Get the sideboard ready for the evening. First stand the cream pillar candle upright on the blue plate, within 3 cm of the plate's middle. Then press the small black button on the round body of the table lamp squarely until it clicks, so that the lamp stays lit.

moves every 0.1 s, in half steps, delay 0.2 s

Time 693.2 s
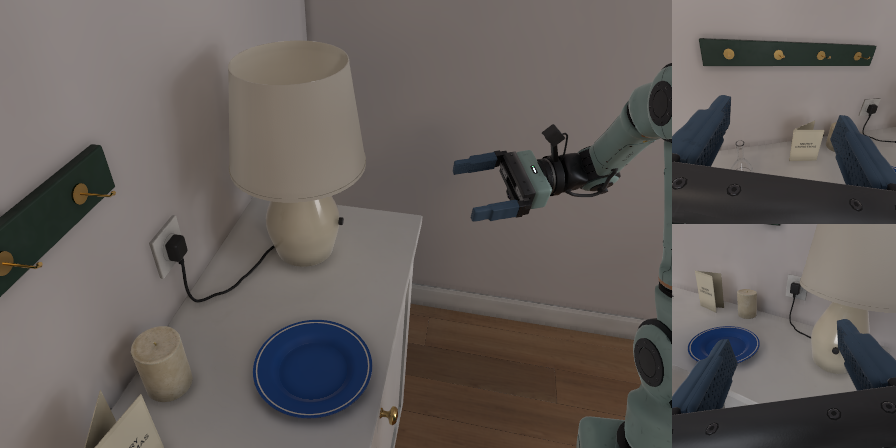C537 R549629439401507486484471595094e604570396 L479587279415507552552510585094e602568248

hold
R487502493499502499500
R468508481499504496500
R440512466496506493500
R415518451495508489500
R400522441492510486500
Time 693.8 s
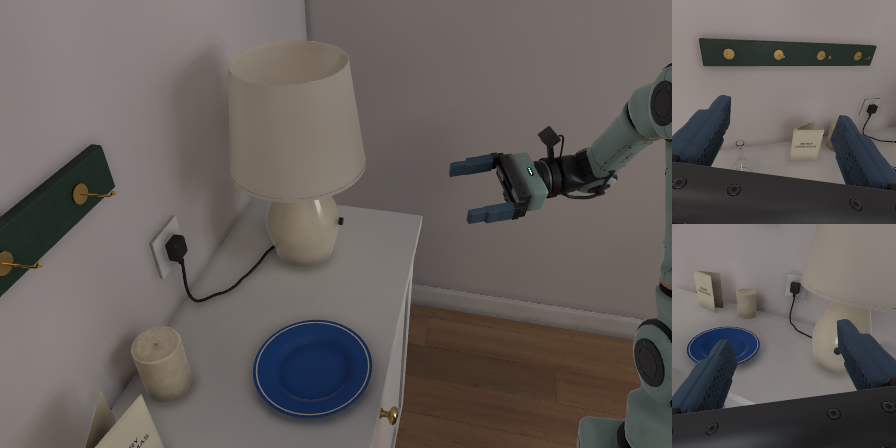C537 R544630436401509487486473595094e604569394 L479587280415507552552510585094e602568247

R393524437490512484500
R393526437490512484500
R391526438492512483500
R391526438492512483500
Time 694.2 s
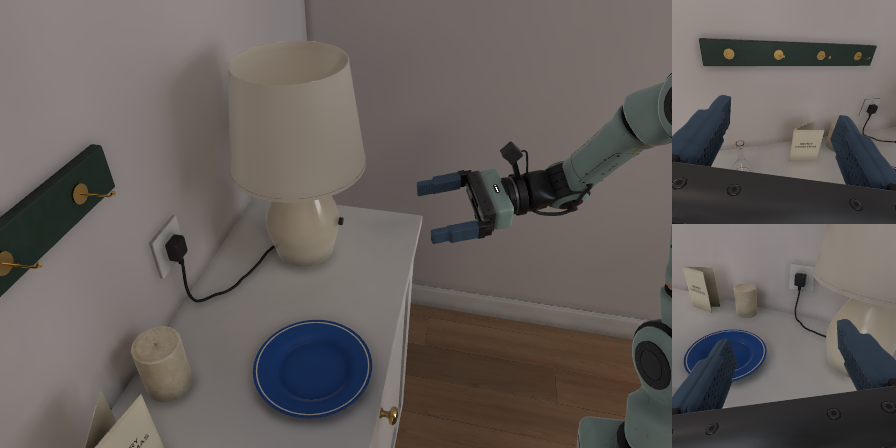C537 R527634426402516493489478597094e603566387 L479587279415507552552510585094e602568248

R391526438492512483500
R391526438492512486500
R390526439492512486500
R390526439492512486500
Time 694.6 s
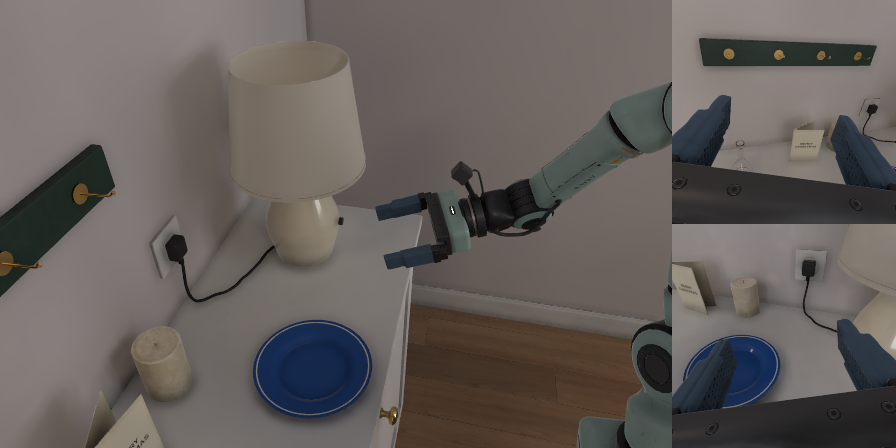C537 R508638416403525498494484599094e602566386 L479587279415507552552510585094e602568248

R390526439490512484500
R409524448492510486500
R439516465
R465510481497504494500
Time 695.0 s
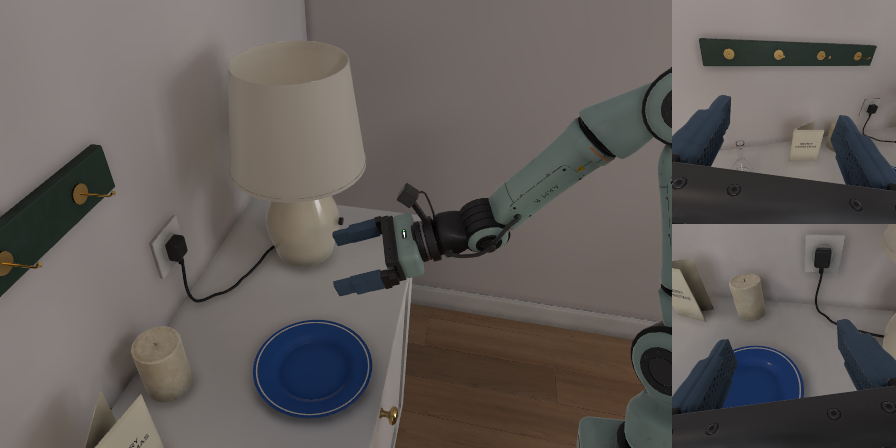C537 R490643406406533503500489599094e596569393 L479587279415507552552510585094e602568248

R480506488
R483504491499502499500
R485504493499502499500
R483504491500502497500
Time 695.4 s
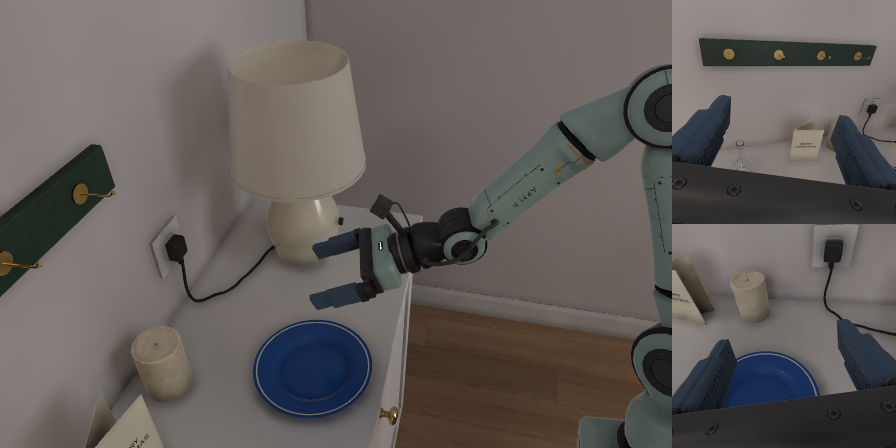C537 R485644403407536505501490600094e594571395 L479587279415507552552510585094e602568247

R485504493500502497500
R483504491499502499500
R483504491499502499500
R483506491497502497500
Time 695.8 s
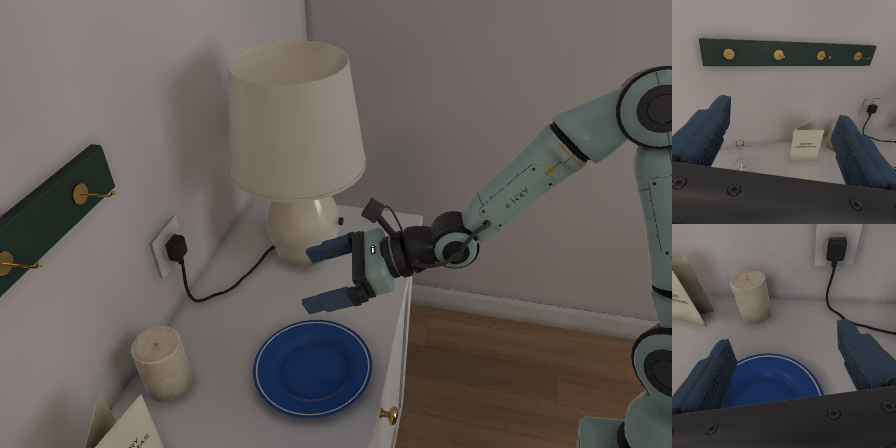C537 R483645402407537506502491600094e592572397 L479587279415507552552510585094e602568247

R483508491e482502492
R483506491e478498482
R483504491499502499500e475494474
R482504490499502496500e474492472
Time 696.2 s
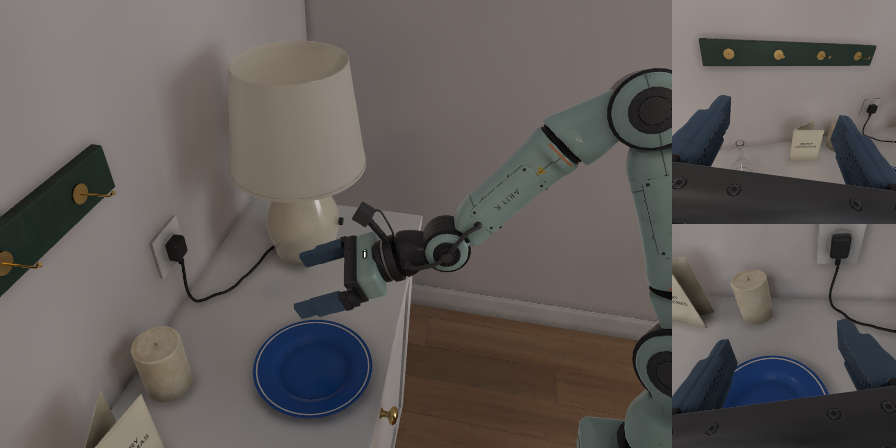C537 R480646400408538506503492600094e589573396 L479587280415507552552510585094e602568248

R480504488e472492468
R478504488499502496500e470494465
R476504490e470496465
R478504488499504499500e471498467
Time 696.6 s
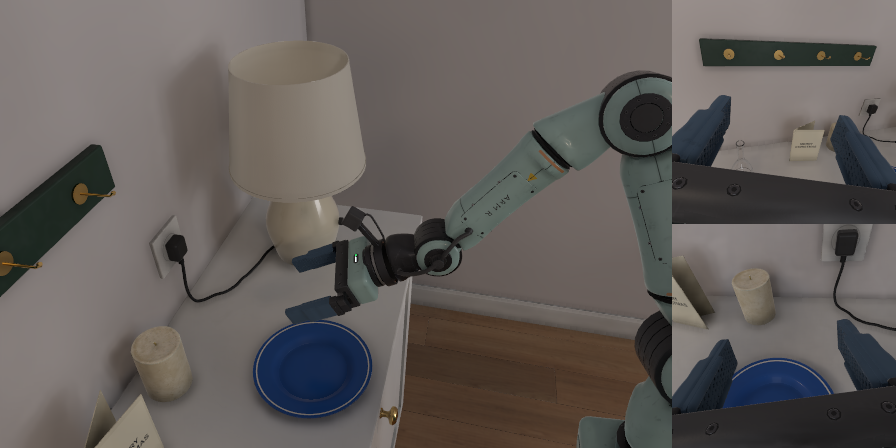C537 R476647398409540506504493600094e584572391 L479587280415507552552510585094e602568247

R476506490499504499500e471498470
R478504488499504496500e472498468
R476506490e472500471
R478506488499502496500e474500470
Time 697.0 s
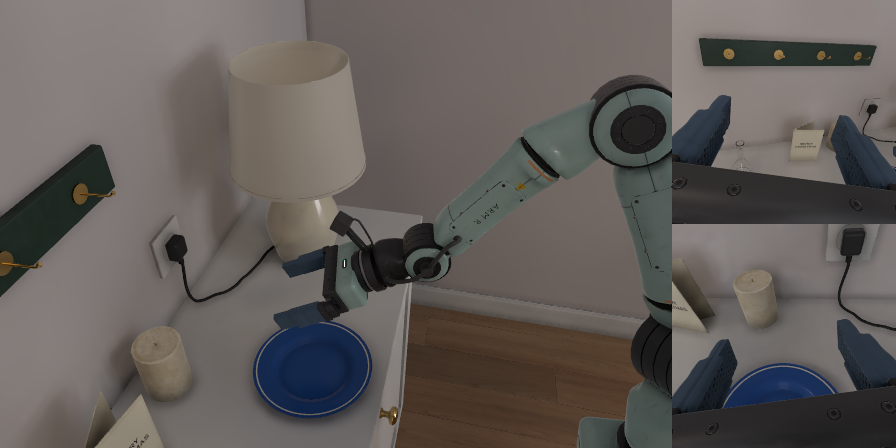C537 R473647397409541508506494600094e579571386 L479587279415507552552510585094e602568248

R466510485499504496500e461506459
R440518469496506493500e437514433
R412526457495510489500e413526412
R394534449492510486500e402540403
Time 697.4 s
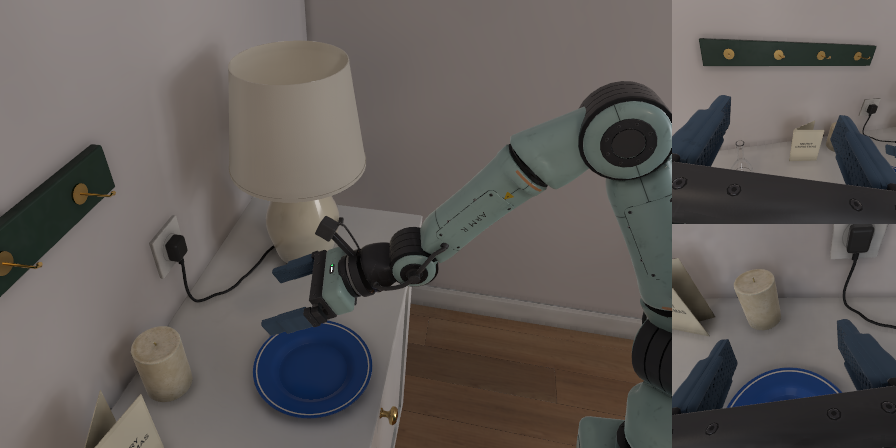C537 R467649394411544509507494600094e573572379 L479587280415507552552510585094e602568247

R392534453492512486500e406550413
R400536462493510487500e417556433
R417534474493510490500e433554456
R435530484495508491500e448548478
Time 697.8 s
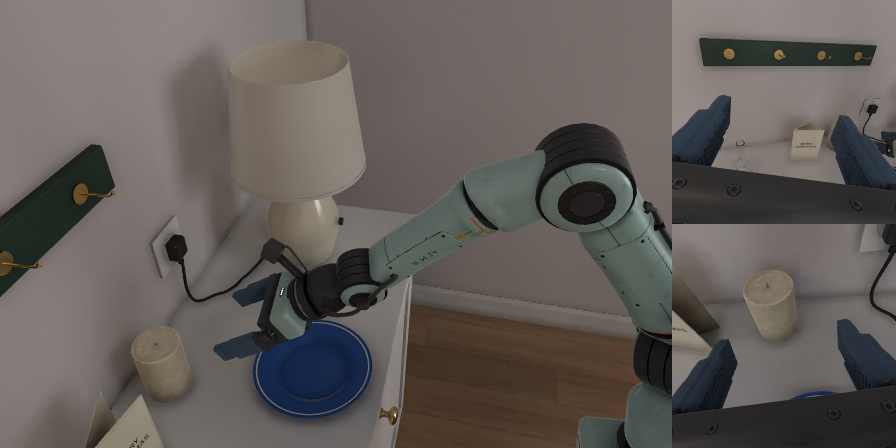C537 R449655386415552512513498599094e557579365 L479587279415507552552510585094e602568248

R455524493e463536491
hold
hold
hold
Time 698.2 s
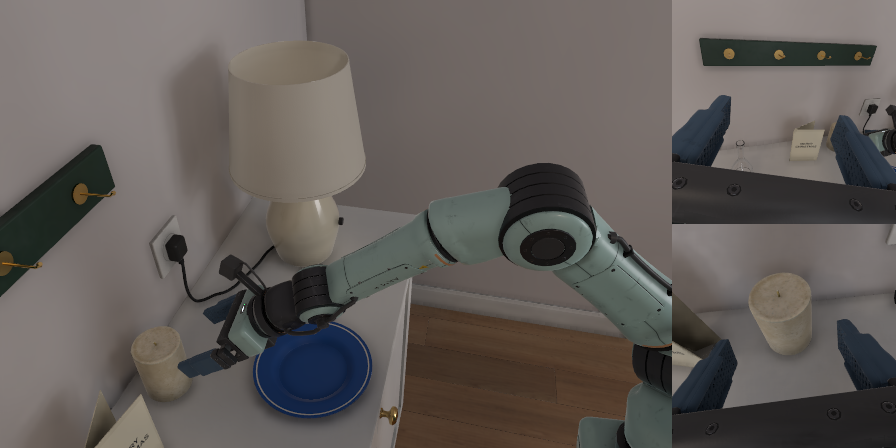C537 R440659384418555514516500599094e550586362 L479587279415507552552510585094e602568248

R500500500500500500500
hold
R497502500
R483512502
R464524506
R440542510
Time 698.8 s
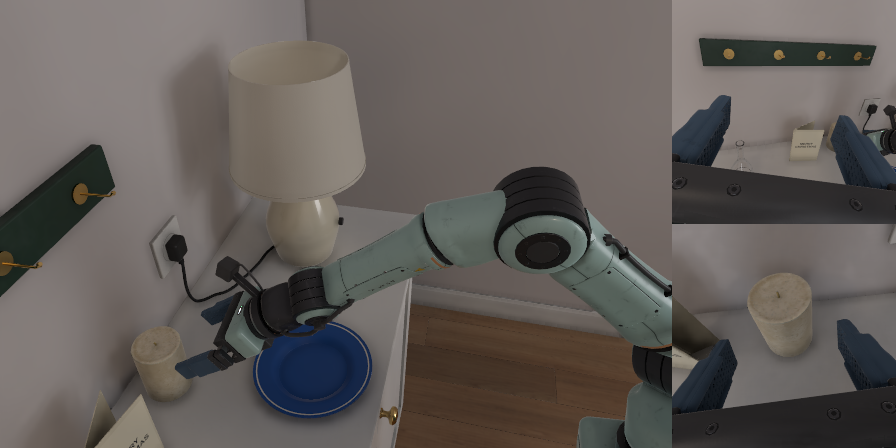C537 R439660384418555514516500599094e549587362 L479587279415507552552510585094e602568247

R423554512
R419558514
R426552515
R442540514499500499500
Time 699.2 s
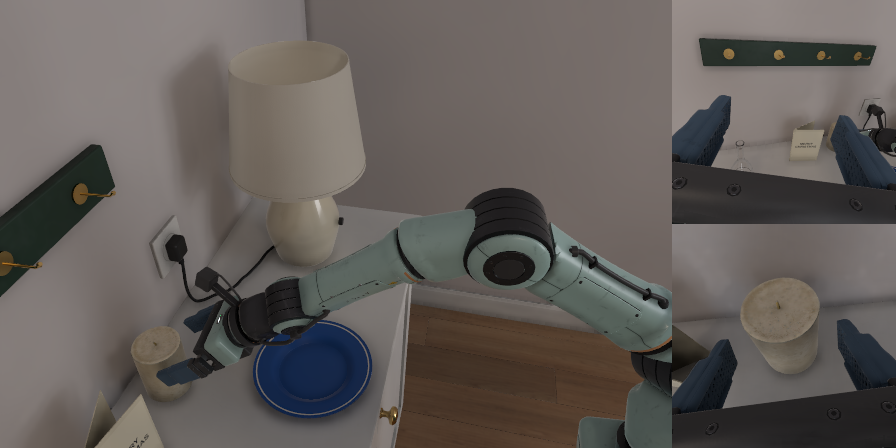C537 R428667386418556514516500599094e540599366 L479587279415507552552510585094e602568248

R456530509
R473518506500500500500
hold
hold
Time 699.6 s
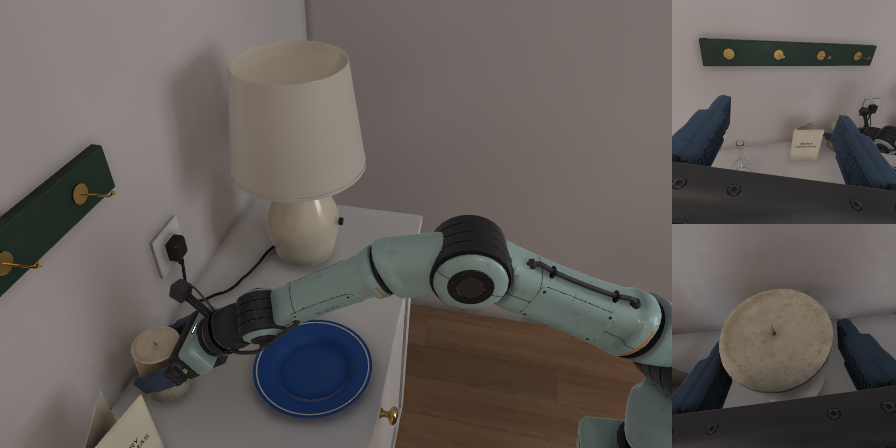C537 R419674388419556514517500599094e535610371 L479587280415507552552510585094e602568247

hold
hold
R500500500500500500460
R500500500500500500460
R500500500500500500460
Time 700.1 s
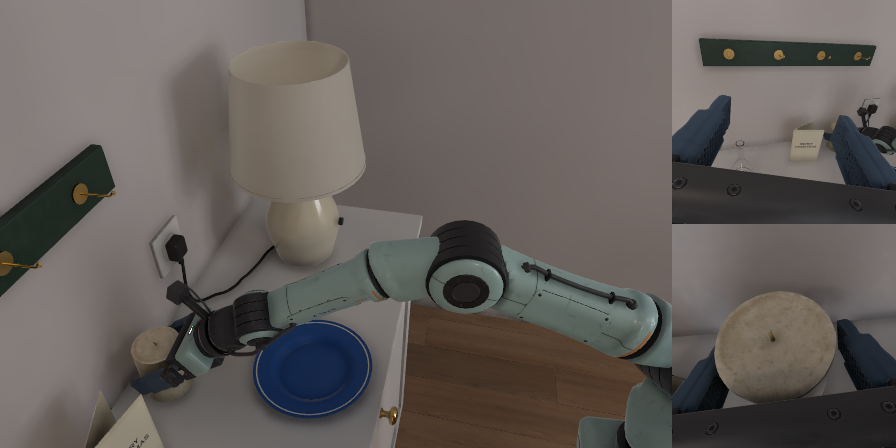C537 R419674388418556514517500599094e535610371 L479587280415507552552510585094e602568247

R500500500500500500490
R503494500500500500490
R511474500500500500490
R530452499
R555430500499502501500
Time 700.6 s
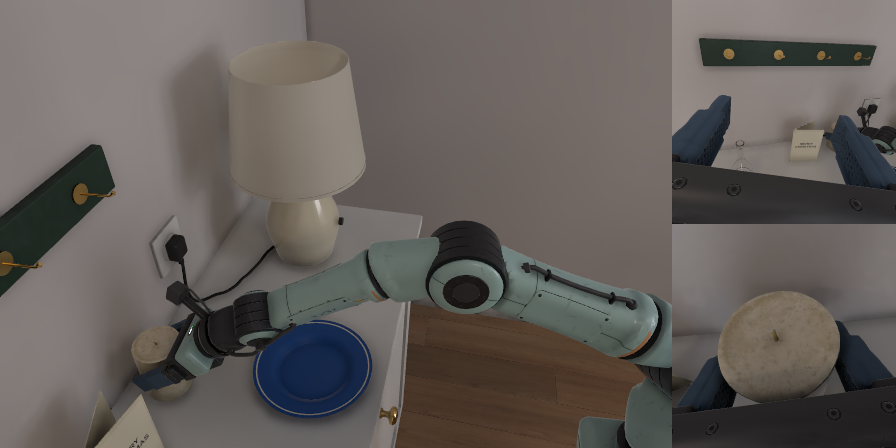C537 R419674388418556514516500599080e535610371 L479587279415507552552510585094e602568247

R583430501500502500500
R605444505500504500500
R616460509500504500500e568406441
R623476510500504500500
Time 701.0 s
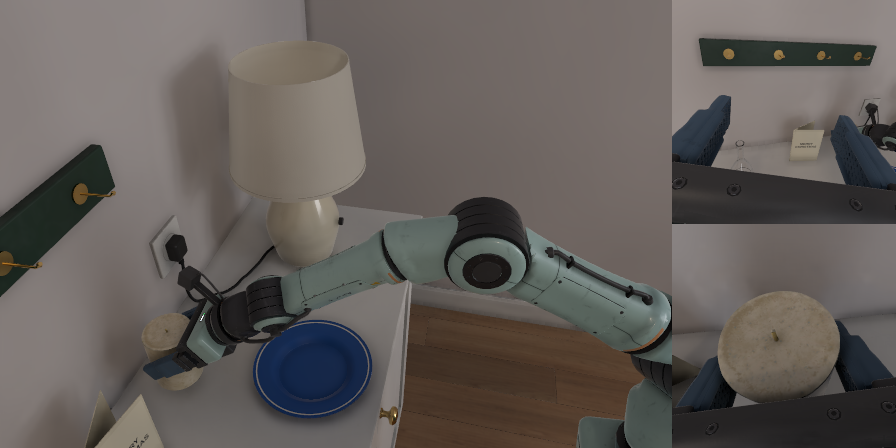C537 R429664388418556514517500599080e544594367 L479587279415507552552510585094e602568247

R624484512500504500500
R624492512500506500500
R624498512
R623506510500504500500e551462452
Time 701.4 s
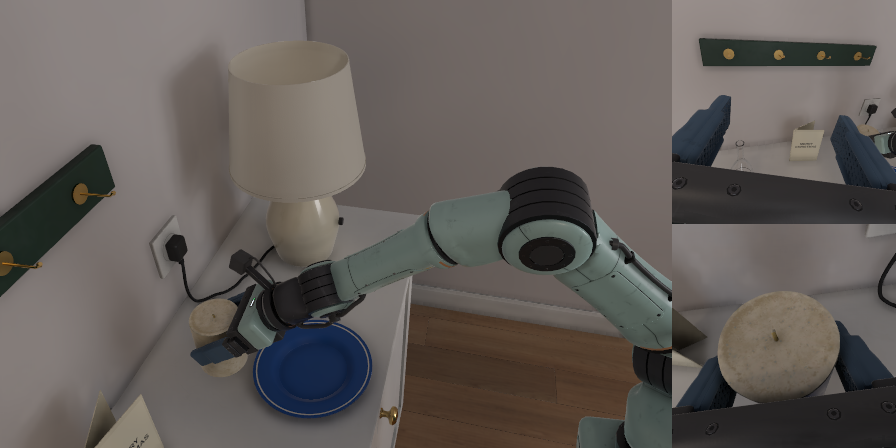C537 R449660389419556516519500598080e555582357 L479587279415507552552510585094e602568247

R617514510500504500500e542472457
R603524510e526486461
R582532508500504500500e511498471
R555536506
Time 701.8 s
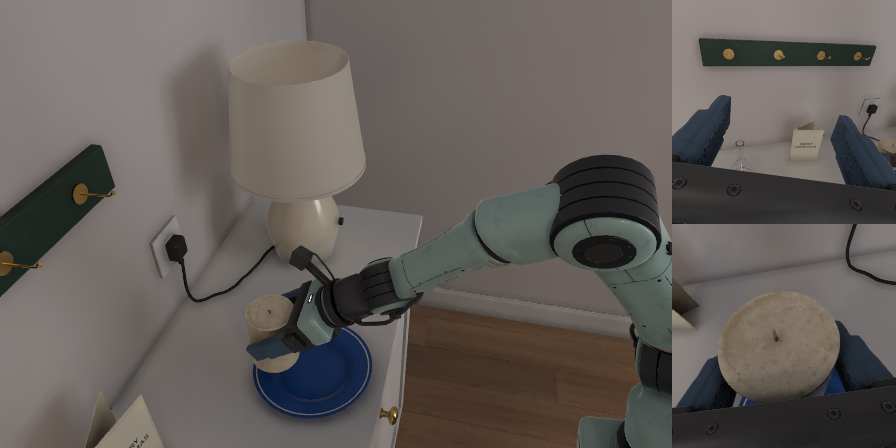C537 R469661391419556518522500598080e562576349 L479587280415507552552510585094e602568247

R530532502
R513522502
hold
hold
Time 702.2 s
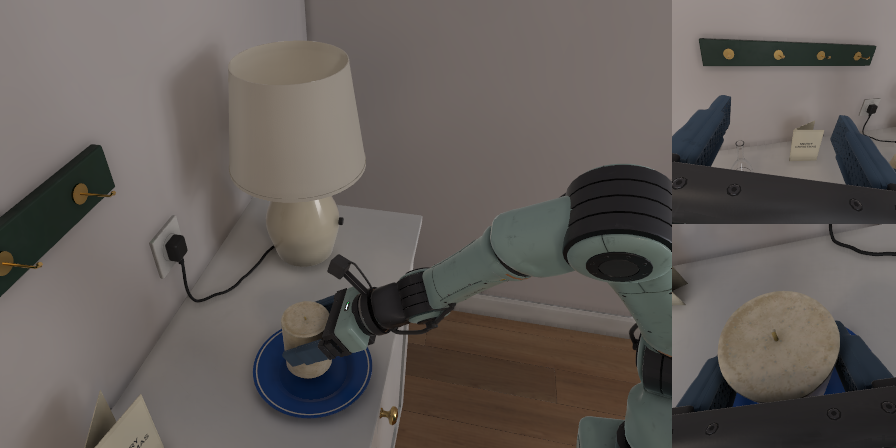C537 R478667392419556519523500597080e561578346 L479587280415507552552510585094e602568247

hold
hold
R500502500
R500506500
R500510500
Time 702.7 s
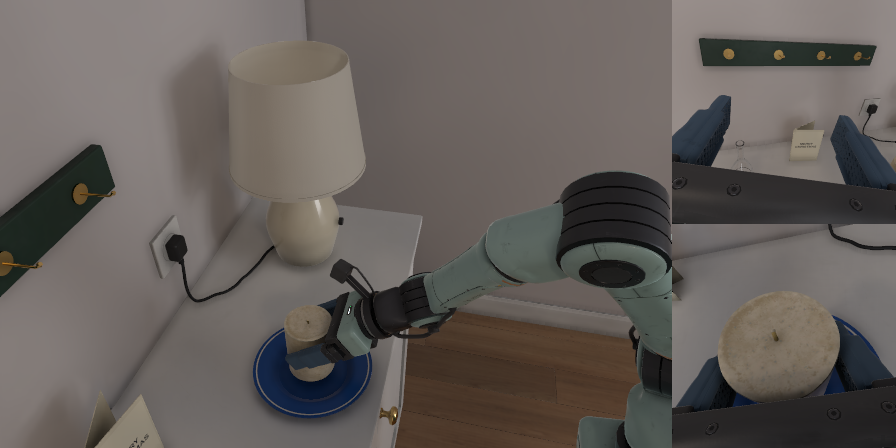C537 R479668392419556519523500597080e560578346 L479587280415507552552510585094e602568247

R501512501
R501514501
R501514501
R501510499
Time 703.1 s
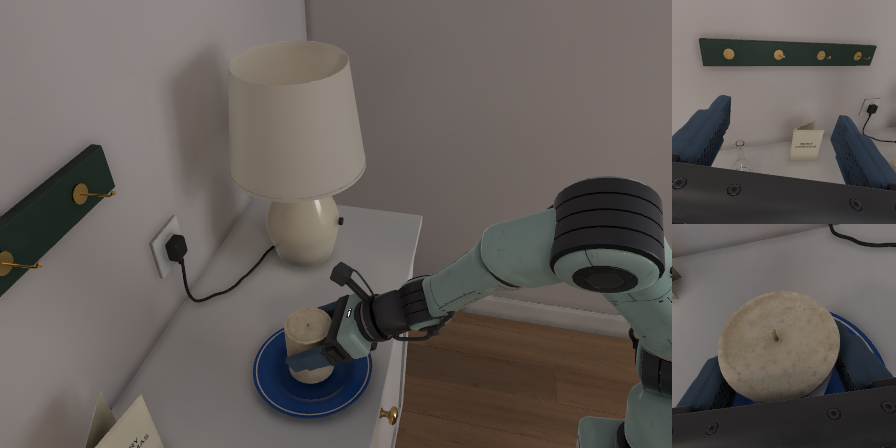C537 R479670392419556519523500597080e559580346 L479587280415507552552510585094e602568247

R501508499
R501506499
R500504500
hold
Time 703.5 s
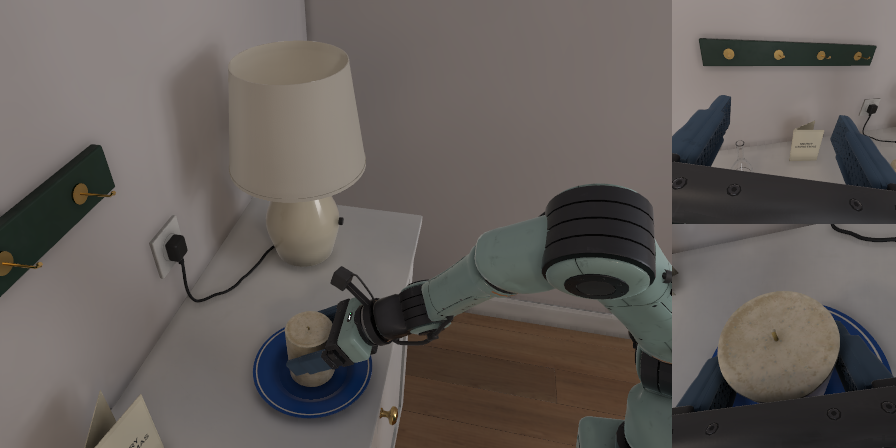C537 R479672392419556519523500597080e557581345 L479587280415507552552510585094e602568247

hold
R500502500500500500514
hold
hold
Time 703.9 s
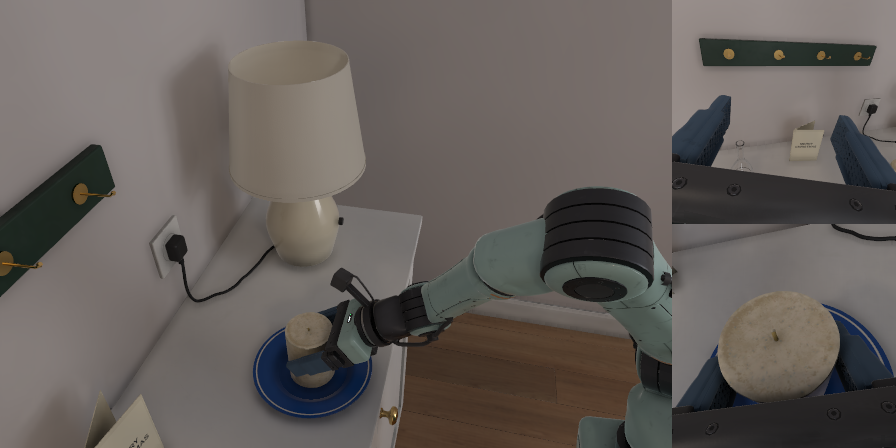C537 R479672392419556519523500597094e557581345 L479587279415507552552510585094e602568247

hold
R510492499
R537474492e534476487
R564450486e567458475
R590432478e601440476
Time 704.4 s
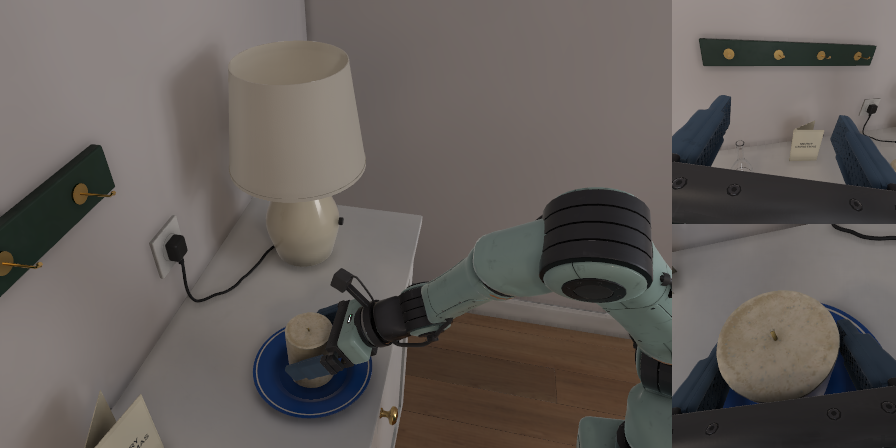C537 R479672392419556519523500597094e558580345 L479587280415507552552510585094e602568247

R595424475
R590432478
R568448485
R541470491
